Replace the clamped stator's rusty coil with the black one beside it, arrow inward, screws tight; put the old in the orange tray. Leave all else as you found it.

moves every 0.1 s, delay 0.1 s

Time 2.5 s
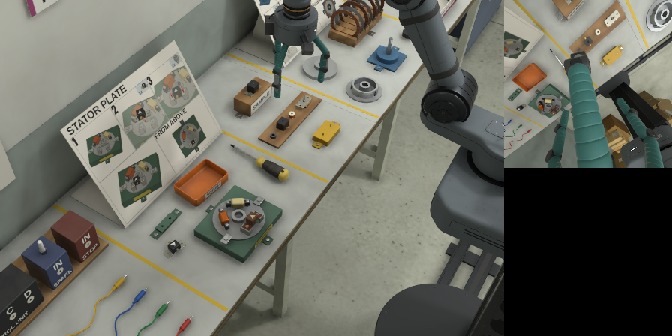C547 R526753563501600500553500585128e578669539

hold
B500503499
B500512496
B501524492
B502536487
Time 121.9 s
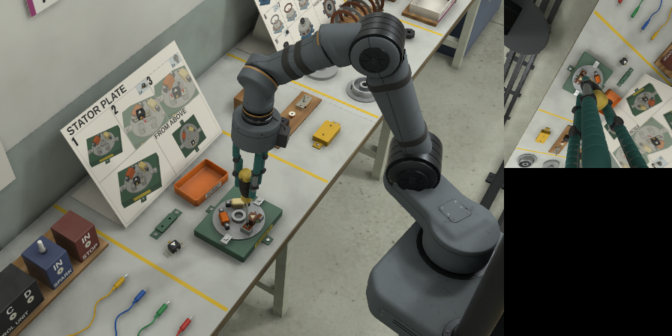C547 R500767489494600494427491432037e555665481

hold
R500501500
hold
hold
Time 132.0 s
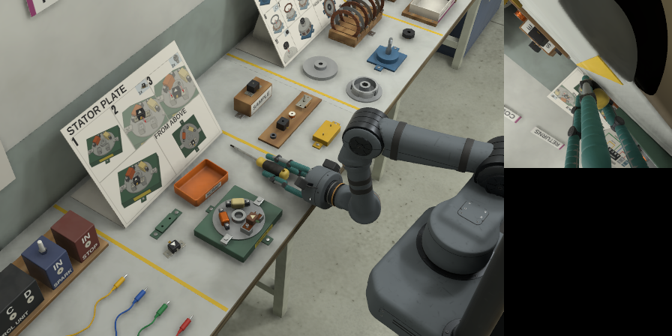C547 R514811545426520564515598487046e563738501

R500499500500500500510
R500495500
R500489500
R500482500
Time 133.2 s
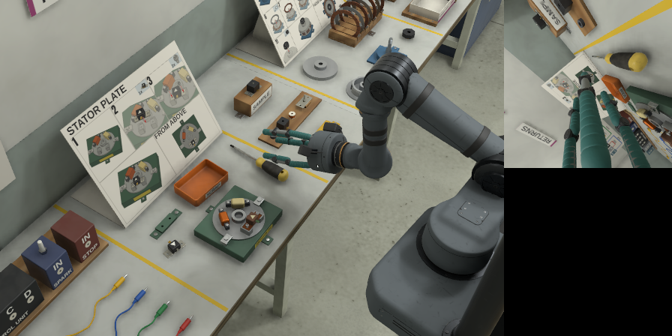C547 R513788544419539544539592489056e577698512

R501501497498465488500
R503502498502466488500
R503503499506468486500
R502503499510471485500
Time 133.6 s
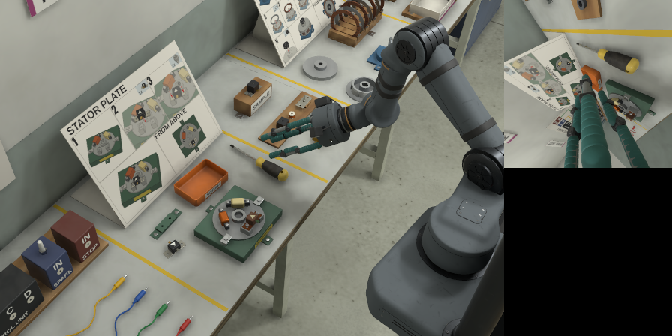C547 R514788542417555503555582513044e587692524

R502503500513474483500
R502502500515477481500
R501502501517480478500
R501502501518483475500
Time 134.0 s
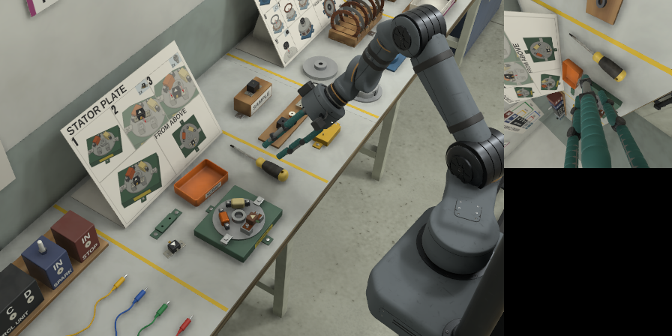C547 R515789542437576487562560550044e581684522

R500502500517486474500
R498501495514489474500
R497501490511490474500e446485474
R493501476507489475500
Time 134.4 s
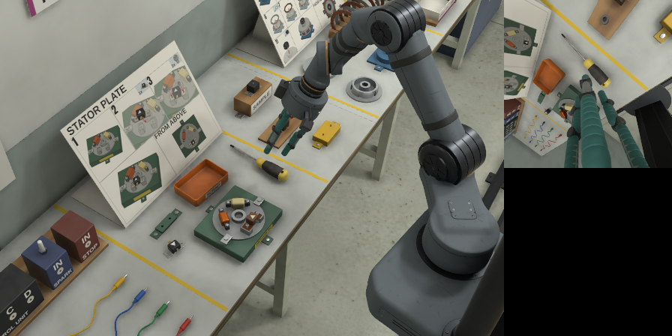C547 R516790541470595497565522573044e563676512

R488502458503488477500
R486501449501491483500
R485500445500496490500
R484501443500498495500
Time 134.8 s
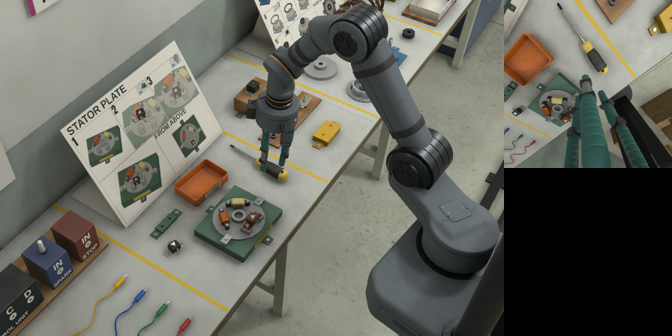C547 R511790524497600500557502582044e546674499

R483501444
R483500447
R485500452
R489503466
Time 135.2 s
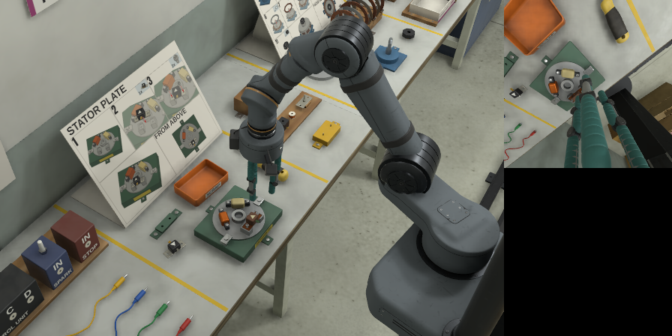C547 R504790501500600501556499583044e540672485

R495507481
R498506493
hold
R500500500
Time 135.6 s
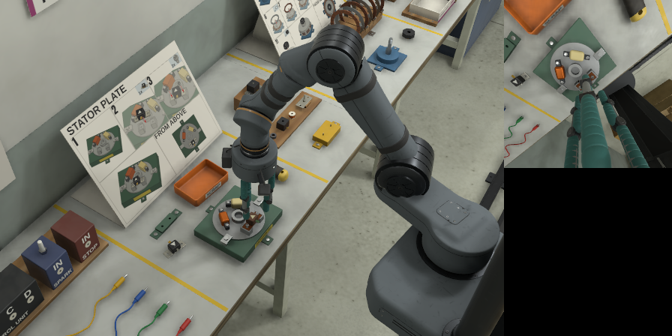C547 R502792494500600500556499583044e537672483

hold
hold
R500503500
R500507500
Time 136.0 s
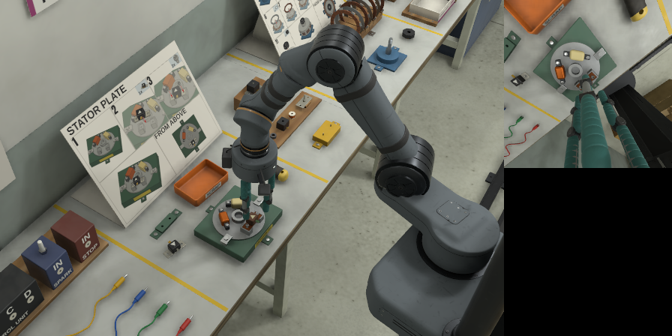C547 R502792494500600500556500583044e537673483

R499513500
R499518500
R499517500
R500512499
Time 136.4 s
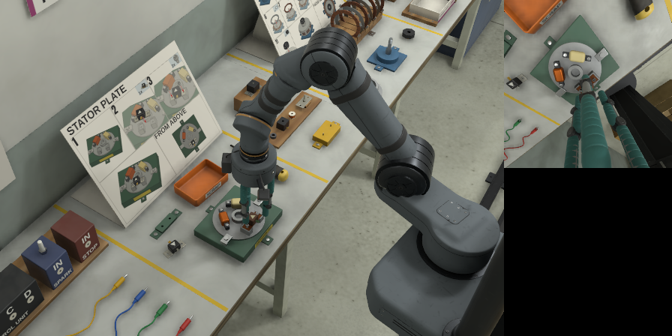C547 R502798494501600500556500583044e532676484

R500506499
R500502500
hold
R500500500500500500472
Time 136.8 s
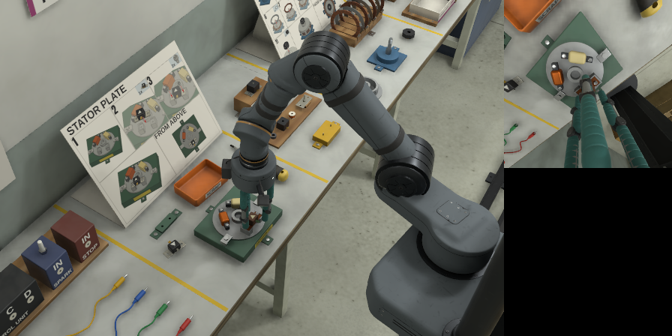C547 R502801493500600500556500583044e531677485

R500500500
hold
hold
hold
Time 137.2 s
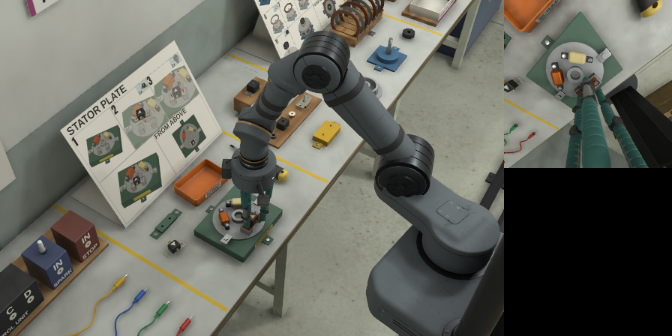C547 R502801493500600500556500583028e531677485

hold
hold
hold
hold
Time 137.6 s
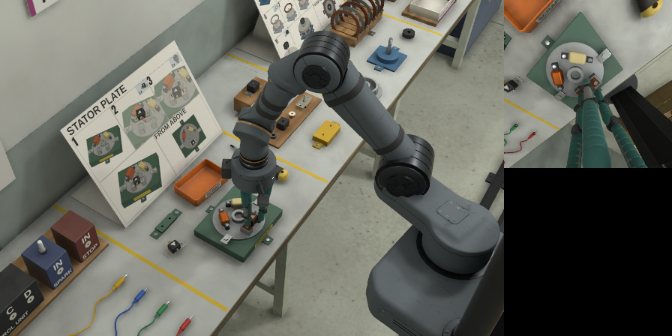C547 R502801493500600500556500583026e531677485

R501499500
R501498500
R500497500
R500496500
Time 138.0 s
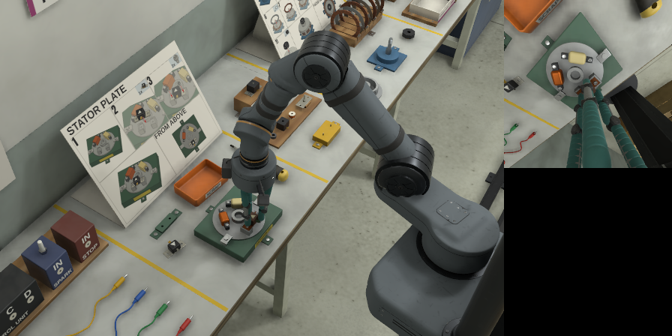C547 R502800494500600500556500583026e532677484

R500496500
R500496500
hold
R500499500
